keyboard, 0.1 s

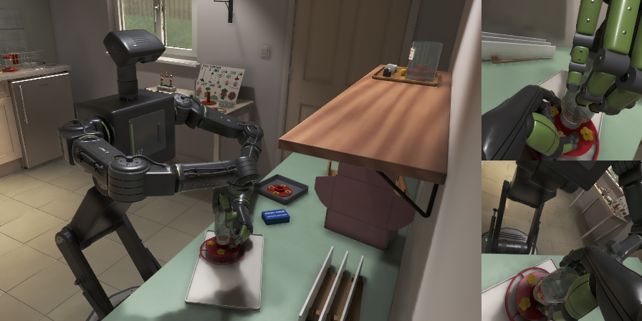R -31 604 979, 0 100 1, -43 -1 90, 69, tips 15 5 124, 21 89 126, 4 90 126, -13 89 121, -27 88 110. L -19 705 991, -59 59 -55, -67 3 74, 27, tips 23 -19 123, 20 -77 125, 6 -43 73, -10 -41 65, -21 -39 59. Base. Camera 741, 2 39 92, 100 -4 0

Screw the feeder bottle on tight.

R> d1 s1 q11 L> z8
